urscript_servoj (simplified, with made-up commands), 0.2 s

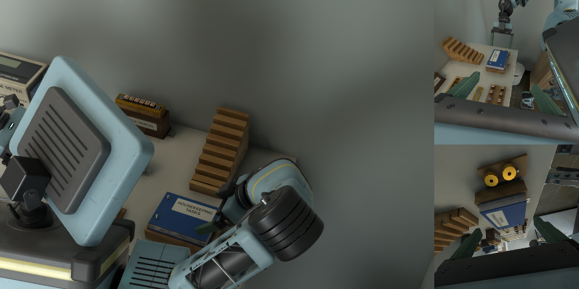R joints 30 140 -16 126 8 45 75, 401 -289 105, 12 66 -74, -98 19 1, 110. L joints 104 34 -26 129 -71 83 -7, 366 61 255, -2 -84 -54, -98 11 -14, 110. Torso joints 284. Base. Camera -530 -492 1295, 69 14 -71, 20 -98 0
right: servoj([0.5193, 2.4481, -0.2750, 2.1994, 0.1347, 0.7794, 1.3049])
right: rq_move(0)
left: servoj([1.8194, 0.5878, -0.4620, 2.2484, -1.2478, 1.4544, -0.1178])
left: rq_move(0)
set_torso([0.284])
set_base([0.000, 0.000, 0.0000])

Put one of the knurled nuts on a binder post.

right: servoj([0.5132, 2.4398, -0.2569, 2.1845, 0.0905, 0.8025, 1.3104])
right: rq_move(93)
left: servoj([1.8202, 0.5870, -0.4625, 2.2473, -1.2481, 1.4547, -0.1181])
